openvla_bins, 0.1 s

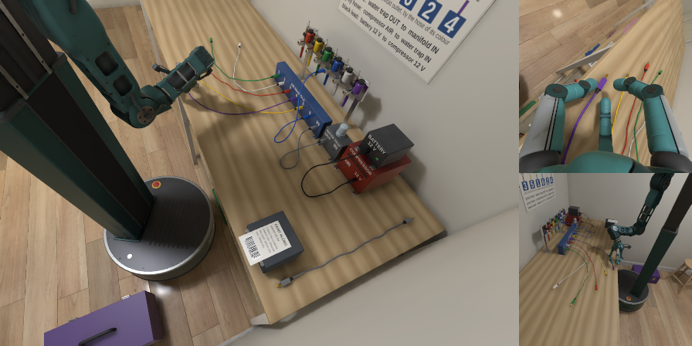R -312 -371 955, -33 -27 90, 72 -69 6, 30, tips 0 -24 153, 20 11 152, -20 12 152. Base. Camera 1432, 9 -54 -84

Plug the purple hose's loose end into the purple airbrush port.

128 127 135 132 126 128 50 128 130 128 128 128 128 129 127 128 128 128 128
